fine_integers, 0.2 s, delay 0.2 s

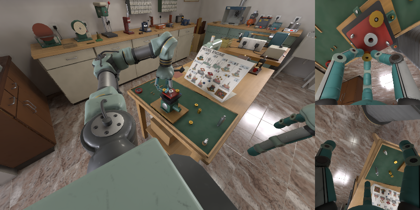R 383 -3 292, 0 0 -100, 0 100 0, 142, tips 0 -82 147, 71 41 147, -71 41 147. L 364 481 172, 0 0 -100, 12 -99 0, 18, tips 0 16 146, 17 -8 147, -14 -8 146. Base. Head 59 45. Camera 68 72 543, 37 61 -70, 85 -52 0
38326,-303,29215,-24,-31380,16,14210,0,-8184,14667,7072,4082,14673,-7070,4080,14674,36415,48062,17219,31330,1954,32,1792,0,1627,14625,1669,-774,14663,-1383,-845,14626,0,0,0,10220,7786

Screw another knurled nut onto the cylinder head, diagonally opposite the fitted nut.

38305,-300,29222,-25,-31387,10,14210,0,-8180,14669,7068,4079,14675,-7068,4079,14675,36363,48176,17150,29129,-11845,41,332,0,1011,14370,864,-446,14318,-691,-502,14329,8,-4,-3,10212,7788
